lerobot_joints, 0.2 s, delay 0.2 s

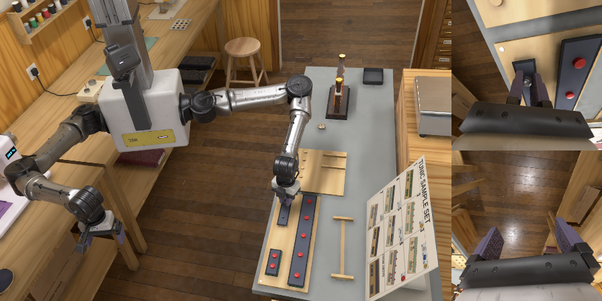R joints 98 21 -87 83 97 -97 62, 576 -71 237, 0 0 -100, 0 -100 0, 94. L joints 64 98 -85 120 83 -70 167, 315 519 41, 0 0 -100, 59 81 0, 17. Torso joints 237. Base. Camera 1348 426 1243, -74 -8 -66, 1 99 -12
{"right_j1.pos": 97.9, "right_j2.pos": 21.3, "right_j3.pos": -86.7, "right_j4.pos": 82.7, "right_j5.pos": 96.5, "right_j6.pos": -97.0, "right_j7.pos": 62.0, "right_grip.pos": 100, "left_j1.pos": 64.4, "left_j2.pos": 98.2, "left_j3.pos": -85.2, "left_j4.pos": 119.6, "left_j5.pos": 82.9, "left_j6.pos": -70.4, "left_j7.pos": 166.8, "left_grip.pos": 18, "t1.pos": 237.2, "forward.pos": 0.0, "left.pos": 0.0, "turn_left.pos": 0.0}

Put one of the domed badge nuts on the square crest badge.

{"right_j1.pos": 97.9, "right_j2.pos": 21.4, "right_j3.pos": -86.7, "right_j4.pos": 82.7, "right_j5.pos": 96.5, "right_j6.pos": -97.0, "right_j7.pos": 62.0, "right_grip.pos": 100, "left_j1.pos": 63.8, "left_j2.pos": 97.9, "left_j3.pos": -85.9, "left_j4.pos": 119.3, "left_j5.pos": 82.2, "left_j6.pos": -69.2, "left_j7.pos": 167.0, "left_grip.pos": 12, "t1.pos": 237.1, "forward.pos": -0.1, "left.pos": 0.0, "turn_left.pos": 0.0}
